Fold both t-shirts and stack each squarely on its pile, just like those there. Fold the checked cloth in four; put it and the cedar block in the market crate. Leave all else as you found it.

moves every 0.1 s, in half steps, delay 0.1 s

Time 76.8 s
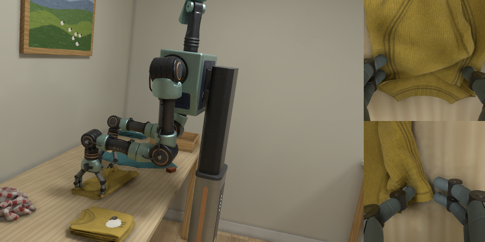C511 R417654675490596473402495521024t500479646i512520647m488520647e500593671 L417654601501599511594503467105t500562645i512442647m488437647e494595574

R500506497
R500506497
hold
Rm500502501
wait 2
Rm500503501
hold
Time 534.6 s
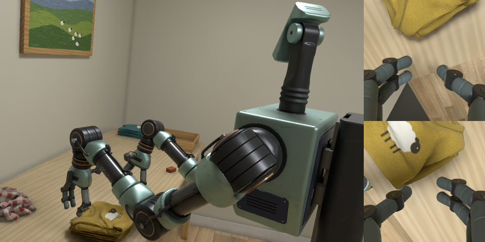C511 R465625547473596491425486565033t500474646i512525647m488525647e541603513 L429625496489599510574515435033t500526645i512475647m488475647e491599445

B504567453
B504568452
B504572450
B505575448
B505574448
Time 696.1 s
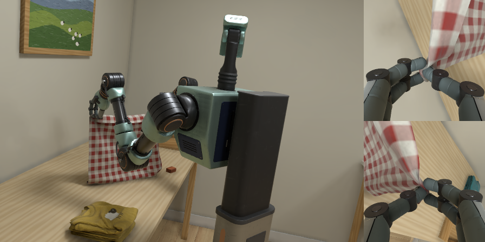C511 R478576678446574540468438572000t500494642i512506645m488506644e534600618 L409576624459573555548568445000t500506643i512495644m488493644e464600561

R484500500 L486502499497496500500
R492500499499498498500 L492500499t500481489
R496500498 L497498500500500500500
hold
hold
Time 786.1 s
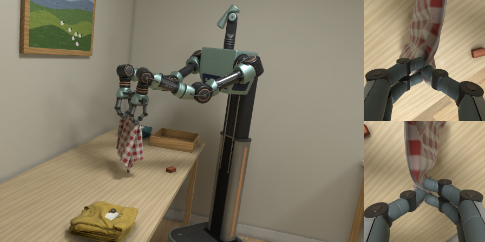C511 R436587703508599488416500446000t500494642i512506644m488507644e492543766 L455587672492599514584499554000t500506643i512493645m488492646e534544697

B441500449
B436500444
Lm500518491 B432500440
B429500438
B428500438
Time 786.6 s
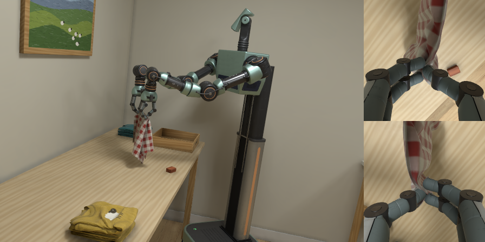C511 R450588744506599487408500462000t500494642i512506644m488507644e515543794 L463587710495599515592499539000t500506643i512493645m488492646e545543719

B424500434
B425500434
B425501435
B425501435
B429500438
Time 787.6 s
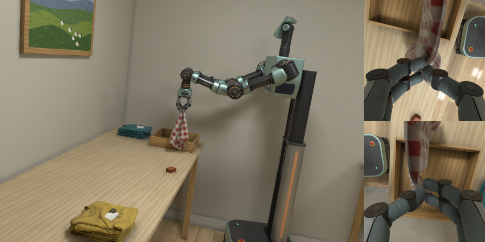C511 R521587835499599486400500506000t500494642i512506644m488507644e603542852 L518587798502599515600499494000t500505643i512493645m488492646e596543771

B459499464
B466499470
B473499476
B481499483
B490499491
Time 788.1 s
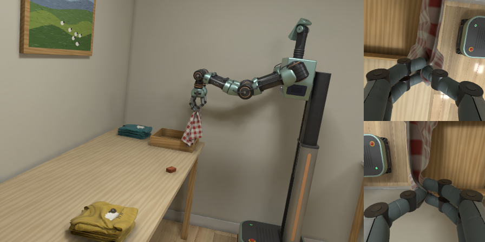C511 R544587851497599486402500518000t500494642i512506644m488507644e625542858 L537587815503599515598499482000t500505643i512494645m488492646e609543779

hold
hold
hold
hold
hold
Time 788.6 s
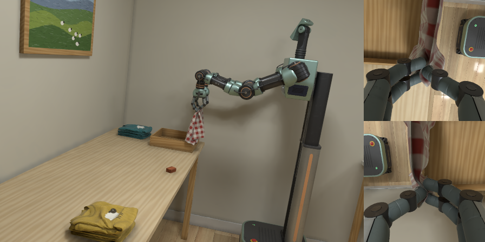C511 R545588852498599486402500519000t500494642i512506644m488507644e626542858 L538587816504599515598499481000t500505643i512494645m488492646e610543779

hold
hold
hold
hold
hold
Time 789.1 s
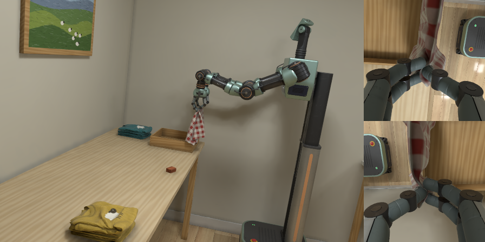C511 R546587852497599486402500519000t500494642i512506644m488507644e626542858 L539587817504599515598499481000t500505643i512494645m488492646e610543779

hold
hold
hold
hold
hold
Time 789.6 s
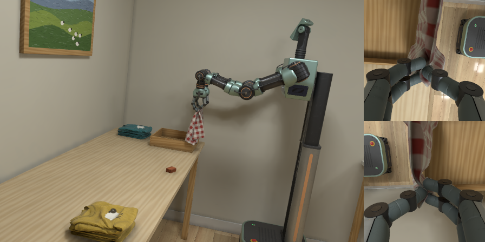C511 R546587852497599486402500519000t500494642i512506644m488507644e627543858 L539587816504599515598499481000t500505643i512494645m488492646e610543779

hold
hold
hold
hold
hold
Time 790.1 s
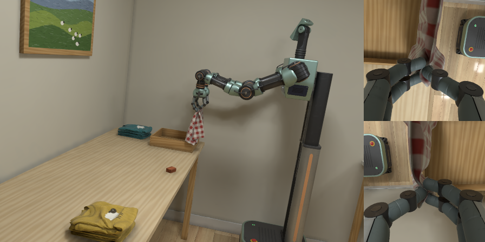C511 R546587852497599486402500519000t500494642i512506644m488507644e627542858 L539587816504599515598499481000t500505643i512494645m488492646e610543779

hold
hold
hold
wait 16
R507500499499500498500 L507500499499500498500
R512502498499500496500 L512504498499500496500
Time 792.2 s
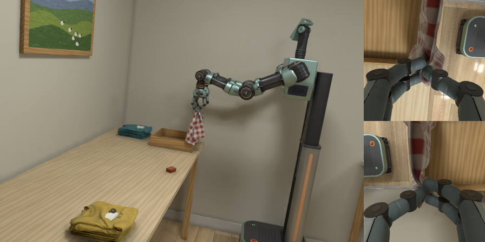C511 R546587852497599486402500519000t500494642i512506644m488507644e627542858 L539587816504599515598499481000t500505643i512494645m488492646e610543779

R516506497498500494500 L516506497499502496500
R520508496499502493500 L519510495499502493500
R523512497498502491500 L522512495498502491500
R525512495498502491500 L522512495497500490500
R525512495497500490500 L523512497497502490500
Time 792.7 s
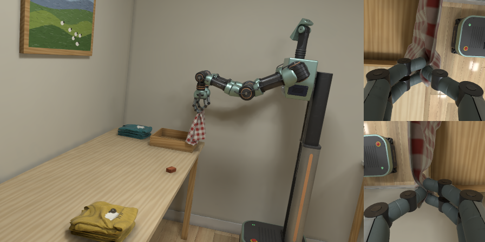C511 R550590851504599484402507519000t500494642i512506644m488507644e627544858 L542590816510599514598493480000t500505643i512494645m488492646e611544779

R525512495497500490500 L523512497497502490500
R523512497498502488500 L525512495498502491500
R523512497500502490500 L523512497498500491500
R522510495498502491500 L522512495500500490500
R522510495498500491500 L520510496498502491500
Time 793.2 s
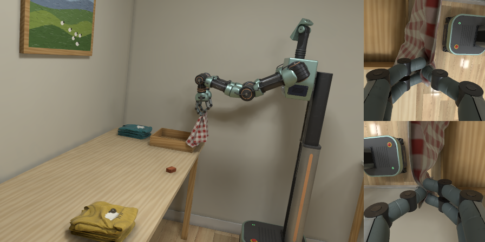C511 R555593850512598483403516520000t500494642i512506644m488507644e628545859 L548594815518598511597484480000t500505643i512494645m488492646e611545779

R519508498498500494500 L516508495498502494500
R514504499499500496500 L513504497499502496500
R510502500
hold
L504498499
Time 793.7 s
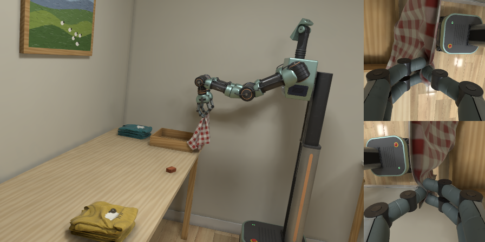C511 R558595850517597481404520520000t500494642i512506644m488507644e628546859 L550595814523597510596480479000t500505643i512494645m488492646e611545779

hold
hold
hold
R503504500e494498505 L504504499e494498499
R503518500e494512505 L504520499e494512499
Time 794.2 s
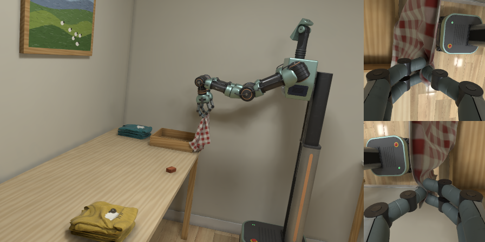C511 R558596850517597482404520520000t500494642i512506644m488507644e628546859 L550596814523597510596480479000t500505643i512494645m488492646e612545779

R503536500e495528504 L504536499e494526499
R503546500e495536504 L502546499e493534498
R503544500e495536504 L502544499e493534498
R504536499e495536504 L503536497e494534499
R504518499e494524502 L504516499e494524499
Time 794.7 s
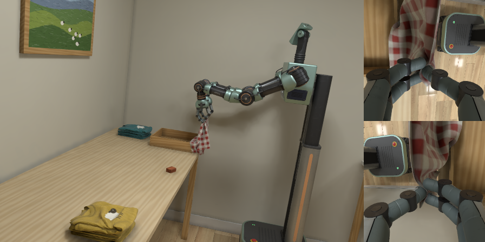C511 R558605850517597481404521520000t500494642i512506644m488507644e628554859 L550605814523597510596479479000t500505643i512494645m488492646e611553779

hold
hold
R504496499
hold
hold
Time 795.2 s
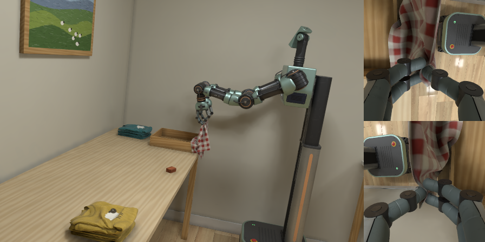C511 R558607850517597482404520520000t500494642i512506644m488507644e628558859 L551607814523597510596480479000t500505643i512494645m488492646e611557779

hold
B504500500
B514500500
B527500500
B537500500
B540500500
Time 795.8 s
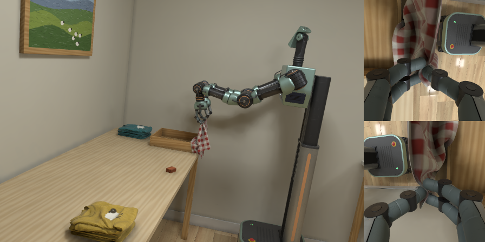C511 R555607850516597482404520520000t500494642i512506644m488507644e623557860 L547607815522597510596480479000t500505643i512494645m488492646e606557780

B534500500
B520500500
hold
hold
hold
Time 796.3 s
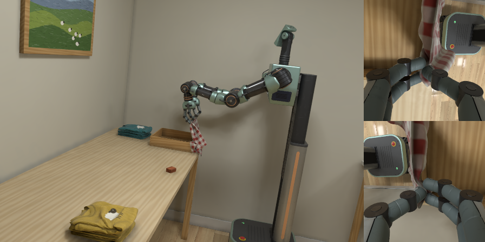C511 R538608854517597481404521520000t500494642i512506644m488507644e610558862 L530608818524597510595479479000t500505643i512494645m488492646e593558783

hold
hold
hold
hold
hold
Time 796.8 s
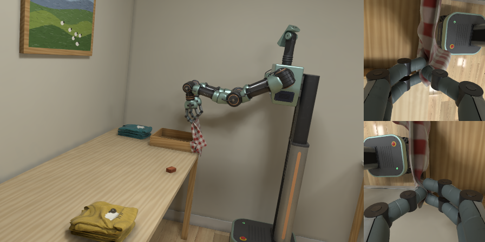C511 R539608854517597481404521520000t500494642i512506644m488507644e610557862 L531608818523597510595479479000t500505643i512494645m488492646e593557783

hold
hold
hold
hold
hold
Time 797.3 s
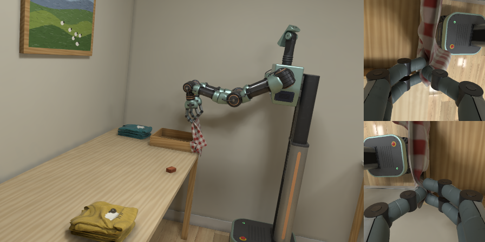C511 R540607853517597482404520520000t500494642i512506644m488507644e610558862 L532607818523597510596480479000t500505643i512494645m488492646e593557783

hold
hold
hold
hold
hold
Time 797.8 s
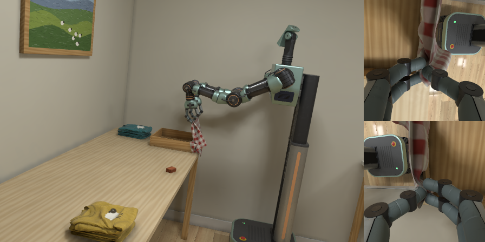C511 R540607854517597482404520520000t500494642i512506644m488507644e610558862 L532607818523597510596480479000t500505643i512494645m488492646e593557783

hold
hold
hold
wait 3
R503508500e495504504 L503508497e494504499
R503524500e495520504 L503524497e494520499
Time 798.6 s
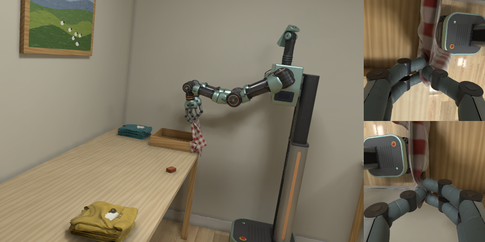C511 R540607853517597482404520520000t500494642i512506644m488507644e610558862 L532607818523597510596480479000t500505643i512494645m488492646e593557783

R503540500e497534503 L504540499e496534498
R503548500e497538503 L503548500e496538498
R503550500e497538503 L503550500e496536498
R504546499e497538503 L502546499e496536498
R504534499e496538501 L503534497e494536499
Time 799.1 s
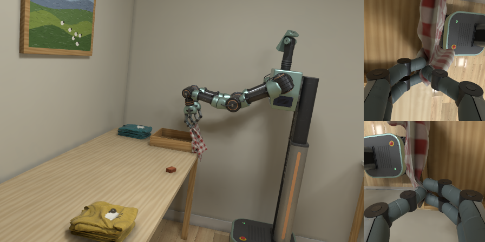C511 R540619854517597482404520520000t500494642i512506644m488507644e610569863 L532619818523597510596479479000t500505643i512494645m488492646e593568783

R504516499e496526501 L504516499e496526501
hold
L503496500
hold
hold
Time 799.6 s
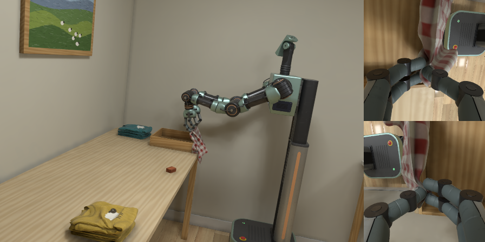C511 R540623854517597482404520520000t500494642i512506644m488507644e610573862 L532623818523597510596480479000t500505643i512494645m488492646e593572783

hold
hold
B503500500
B513500500
B526500500
B538500500
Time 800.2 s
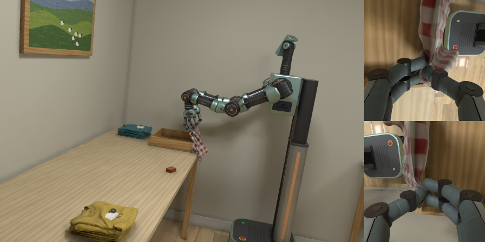C511 R538622854516597482404520520000t500494642i512506644m488507644e605573863 L530622818523597510596480479000t500505643i512494645m488492646e588572784

R491504502 B545500500
B544500500
B538500500
B525500500
hold
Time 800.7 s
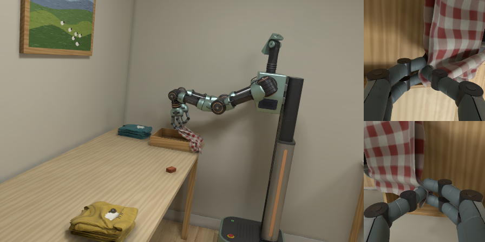C511 R515624859517597481404521520000t500494642i512506644m488507644e586573867 L507624823524597510595479479000t500505643i512494645m488492646e569573788

hold
hold
hold
hold
hold
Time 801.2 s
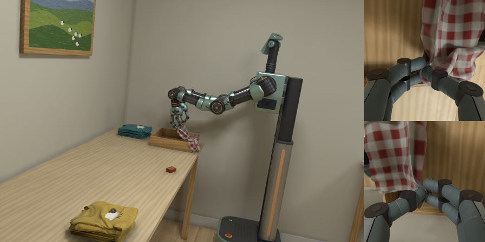C511 R516622858516597482404520520000t500494642i512506644m488507644e586573867 L509622823523597510596480479000t500505643i512494645m488492646e569572788

hold
hold
hold
hold
hold
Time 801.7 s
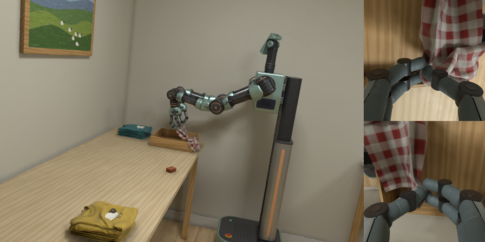C511 R516623858517597482404520520000t500494642i512506644m488507644e586573867 L508623823523597510596480479000t500505643i512494645m488492646e569572788

hold
hold
hold
hold
hold
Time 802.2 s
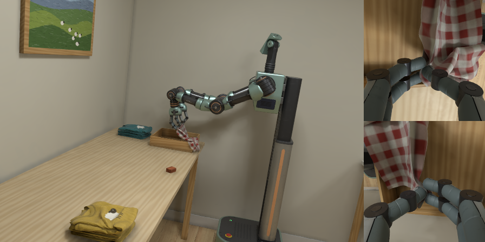C511 R515623858517597482404520520000t500494642i512506644m488507644e586573867 L508623823523597510596480479000t500505643i512494645m488492646e569572788

B504498500
B514493500
B523488500
B524487500
B515492500
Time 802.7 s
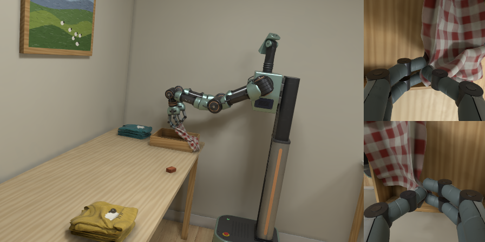C511 R509623864517597482404520520000t500494642i512506644m488507644e579572873 L501623828523597510596479479000t500505643i512494645m488492646e562572793

hold
hold
hold
hold
hold
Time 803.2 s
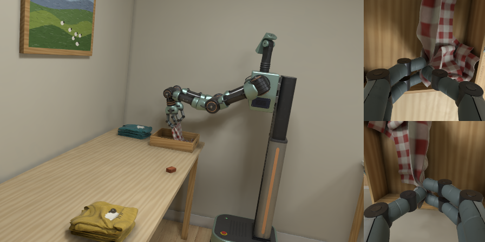C511 R509622863516597482404520520000t500494642i512506644m488507644e579573873 L502622828523597511596480479000t500505643i512494645m488492646e562573794

hold
hold
hold
hold
hold
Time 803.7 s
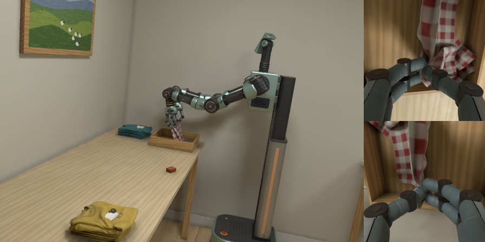C511 R508623865517597481404520520000t500494642i512506644m488507644e578573873 L500623829523597510596480479000t500505643i512494645m488492646e561572794

hold
R501500502
R501508502e495504504 L502508499e494504499
R503524500e497522503 L503524497e496522498
R504540499e497536503 L504540499e496536498
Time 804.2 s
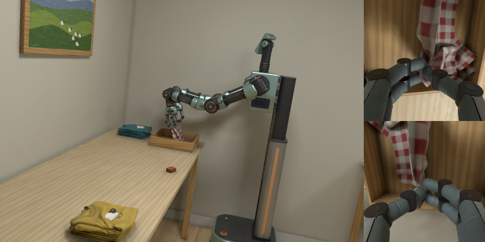C511 R508624865517597481404520520000t500494642i512506644m488507644e578573873 L500624829523597510596480479000t500505643i512494645m488492646e561573794

R503546500e497540503 L503546500e496538498
R503546500e497538503 L503546500e496538498
R503536500e497538503 L502536499e496538498
R504518499e496522501 L503518497e494522499
hold
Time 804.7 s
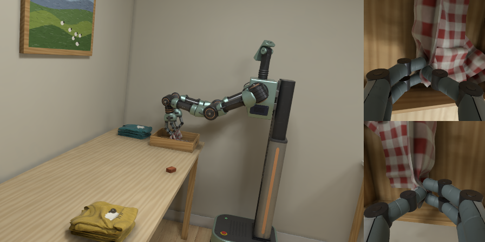C511 R508636865517597481404521520000t500494642i512506644m488507644e578585874 L500636829523597510596479479000t500505643i512494645m488492646e561584794

hold
hold
hold
hold
R503494500 L503494500
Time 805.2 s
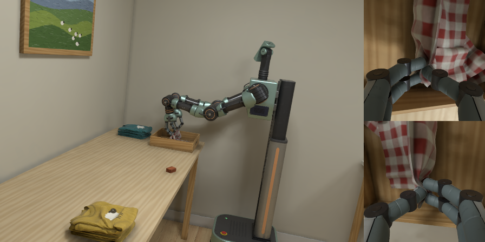C511 R508636865517597482404520520000t500494642i512506644m488507644e578586873 L500636829523597510596479479000t500505643i512494645m488492646e561585794

R503486500e497484503 L503486500e497484500
R503476500e497472503 L503476500e496472498
R504466499e497458503 L504466499e496460498
R504458499e497452503 L504456499e496452498
R504448499e497448503 L503448497e494448499
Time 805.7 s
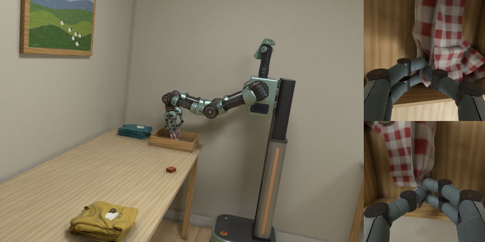C511 R508629865517597482404520520000t500494642i512506644m488507644e578580873 L500629829523597510596480479000t500505643i512494645m488492646e561579794

R503442500e494448502 L503442497e494448499
R503446500e494450502 L504446499e494450499
R502452499e496450501 L503452500e494450499
R504460499e497452503 L503460500e494452499
R503458500e497452503 L502458499e496452498
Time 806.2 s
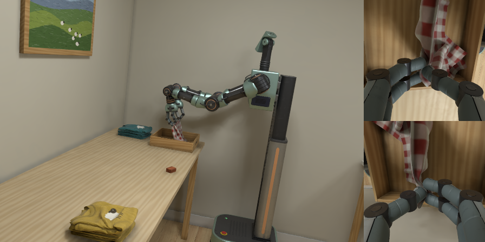C511 R508617864517597482404520520000t500494642i512506644m488507644e578568873 L500617829523597510596479479000t500505643i512494645m488492646e561568794

R503454500e497450503 L503452497e496450498
R503454500e497450503 L504454499e496450498
R504452499e497450503 L504454499e496450498
R504456499e497450503 L504458499e494450499
R504454499e497450503 L503454500e494448499
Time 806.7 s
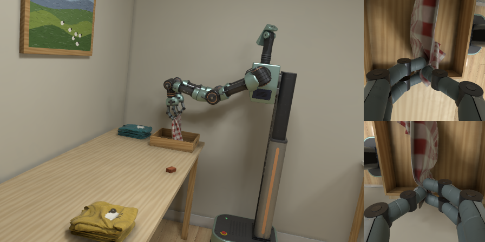C511 R508606865517597482404520520000t500494642i512506644m488507644e578559873 L500607829523597510596480479000t500505643i512494645m488492646e561559794

R503454500e497448503 L503452500e494448499
R503452500e495450504 L504452499e494450499
R503456500e495450504 L503456497e496452498
R504456499e497450503 L503456497e496450498
R504454499e497450503 L503454497e494448499
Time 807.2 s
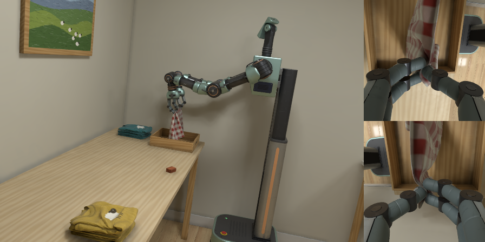C511 R508595865517597481404520520000t500494642i512506644m488507644e578548873 L500595829523597510596480479000t500505643i512494645m488492646e561547794

R504454499e497450503 L504454499e494450499
R504454499e495450504 L504454499e494450499
R504456499e495450504 L504454499e494450499
R503454500e495448504 L503454500e494448499
R503458500e495450504 L504458499e494450499
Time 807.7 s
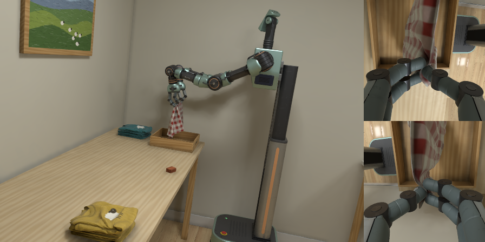C511 R508584865517597481404520520000t500494642i512506644m488507644e578537873 L500584829523597510596480479000t500505643i512494645m488492646e561536794

R503466500e495450504 L504466499e496450498
R504476499e497462503 L504476499e496460498
L504486499
R504494499
hold
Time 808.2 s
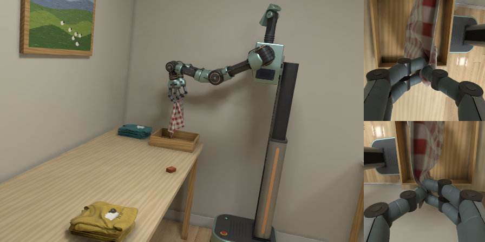C511 R508578865517597482404520520000t500494642i512506644m488507644e578528873 L500578829523597510596480479000t500505643i512494645m488492646e561528794

hold
hold
hold
hold
hold
hold
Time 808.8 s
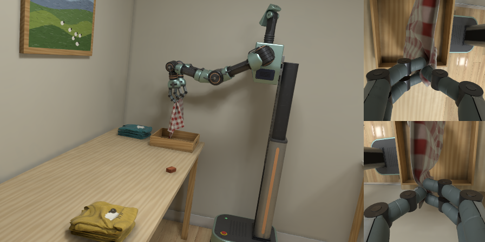C511 R508578864517597482404520520000t500494642i512506644m488507644e578528873 L500578829523597510596480479000t500505643i512494645m488492646e561528794

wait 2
B499502500
B495507500
B490514500
B484522500
L507496489 B479531500
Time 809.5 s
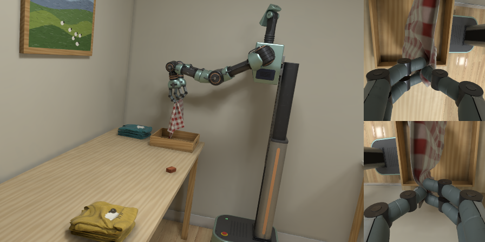C511 R509578862517597481404521520000t500494642i512506644m488507644e581529868 L502578826523597510596479479000t500505643i512494645m488492646e564528788

B474538500
B470543500
B466548501
B464552501
B461555500
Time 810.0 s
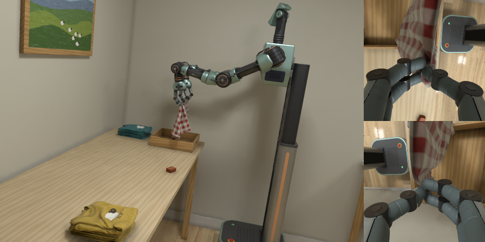C511 R520578836517597481404520520000t500494642i512506644m488507644e592528842 L512578800523597510596479479000t500505643i512494645m488492646e575528762

B459557500
B458559500
B458561501
B459559501
B461556501
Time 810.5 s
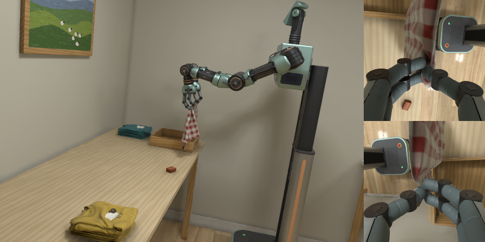C511 R535578802517597482404520520000t500494642i512506644m488507644e607528808 L527578766523597510596480479000t500505643i512494645m488492646e590528728

B462554500
B466549500
B469544500
B473539500
B477533500
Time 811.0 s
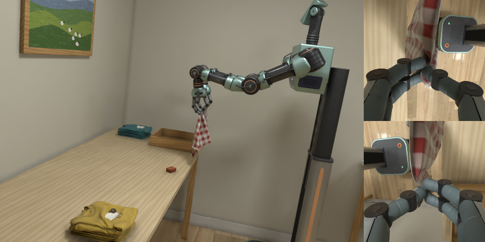C511 R547578775517597482404520520000t500494642i512506644m488507644e617528784 L539578739523597511596480479000t500505643i512494645m488492646e600527704

B483525500
B488517500
B493509500
hold
hold
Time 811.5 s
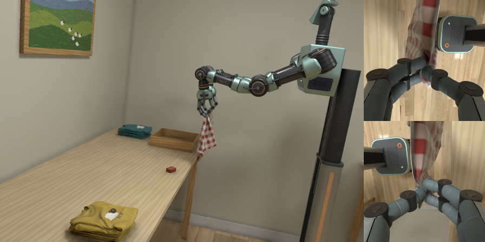C511 R553578761517597482404520520000t500494642i512506644m488507644e623528771 L545578725523597511596480479000t500505643i512494645m488492646e606527691

hold
hold
hold
hold
hold
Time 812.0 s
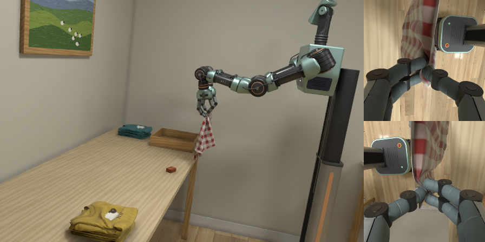C511 R552578762517597482404520520000t500494642i512506644m488507644e623528771 L545578726523597510596480479000t500505643i512494645m488492646e606528691

hold
hold
hold
hold
R504500499 L505500496
